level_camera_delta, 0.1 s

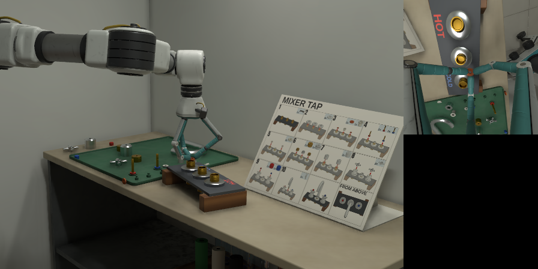R -28 492 1652, 0 100 0, -100 0 9, 12, tips 0 -13 166, 11 6 167, -10 6 167. Base. Camera 571, 0 24 97, 100 -1 0

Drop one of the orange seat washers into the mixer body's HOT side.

R544498455500499499488t500506497i493495496m507495496 B500500500
